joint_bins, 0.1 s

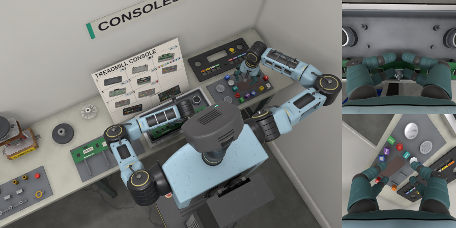R joints 28 94 -39 117 88 -79 -15, 373 -413 132, 0 -1 -100, 76 65 -1, 47, tips 19 -32 131, 19 32 131, -19 32 131, -19 -32 131. L joints 61 9 -93 103 -134 90 5, 371 -52 38, 26 1 -97, 1 -100 -1, 9, tips 19 12 109, 19 -13 109, -19 -14 110, -19 14 110. Torso joints 676. Base. Camera -118 229 1435, 34 -17 -92, -45 -89 0

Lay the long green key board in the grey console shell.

128 128 128 128 128 128 128 110 128 128 128 128 128 128 128 128 128 128 128 128 127 127 128 126 128 127 127 20 128 128 128 128 128 128 128 128 128 128 128 128 128 128 128 128
